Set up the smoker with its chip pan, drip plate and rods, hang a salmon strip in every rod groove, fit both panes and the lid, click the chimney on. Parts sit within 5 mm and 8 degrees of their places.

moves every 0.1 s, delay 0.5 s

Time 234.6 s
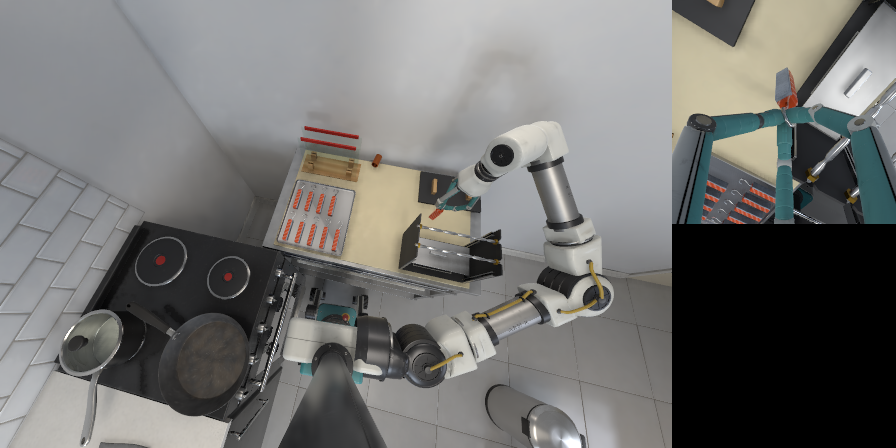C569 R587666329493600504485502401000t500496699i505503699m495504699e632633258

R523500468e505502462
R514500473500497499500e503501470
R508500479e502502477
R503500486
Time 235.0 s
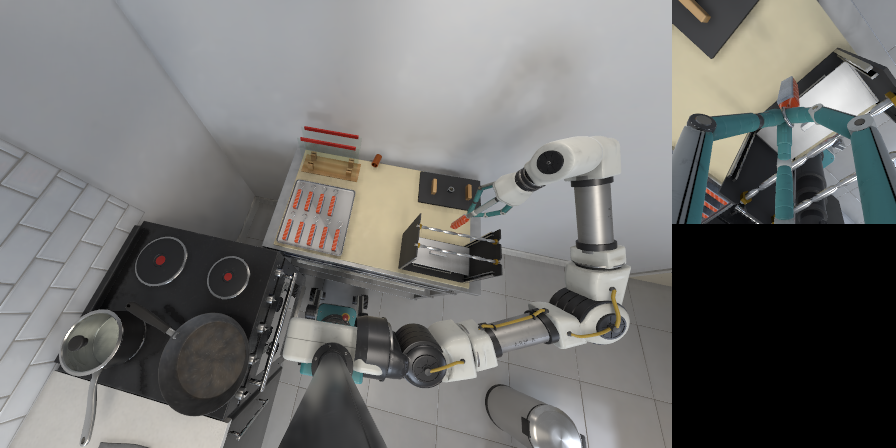C569 R607665321492600503509504400000t500495699i505503699m495504699e636635245

hold
hold
hold
hold
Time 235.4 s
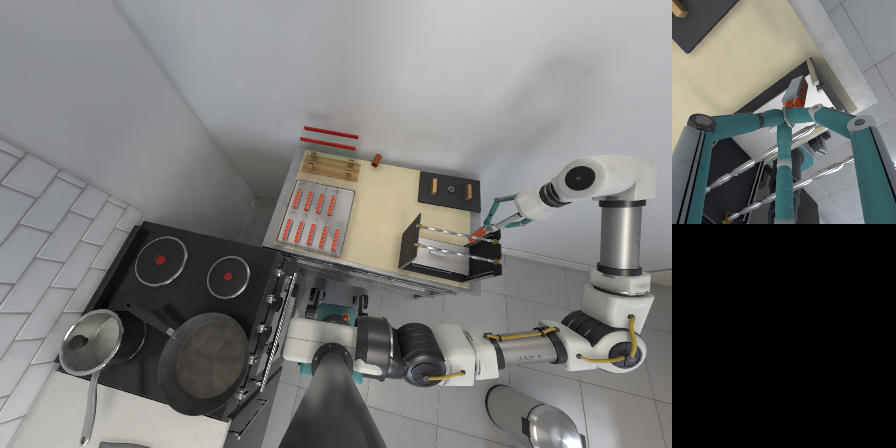C569 R616665311491600503517505402000t500496699i505503699m495504699e637635233

R498499498
R497500496
R497501493500499501500
R496502491
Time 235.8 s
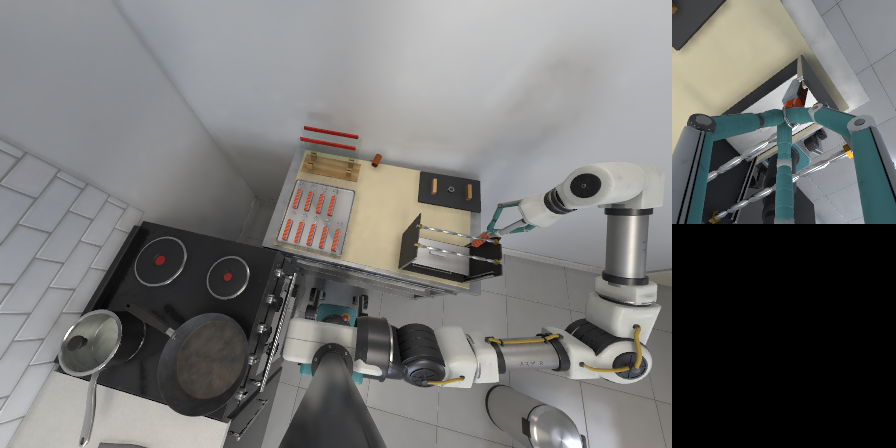C569 R617665308492600503518504402000t500496699i505503699m495504699e638635229

R496503489
R495504489
R496504489e501507488
R496504490e501506488
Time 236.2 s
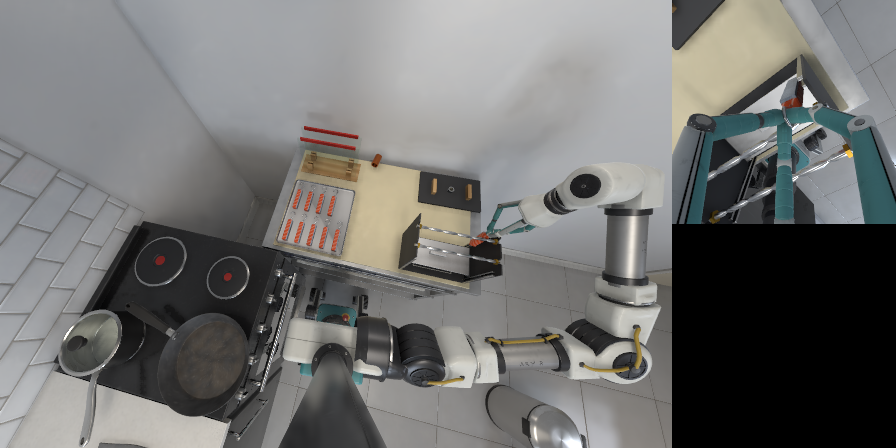C569 R617665308492600503518504402000t500496699i505503699m495504699e638635229

R497502493
R498502495
R498501497t500501500i498499499m502498499
Rt500495500i503502500m497501500
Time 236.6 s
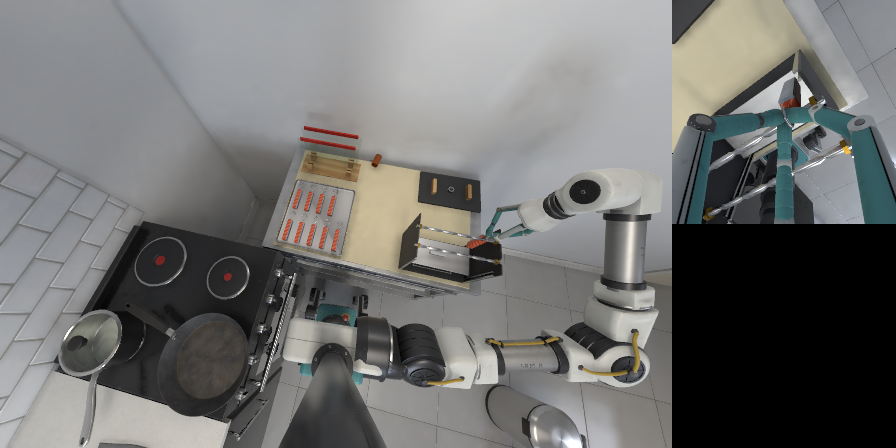C569 R616666305491600503519504402000t500496699i505503699m495504699e638637227

Rt500492500i506504500m494503500
Rt500493500i506503500
Ri505503501m496502501
Ri502501501
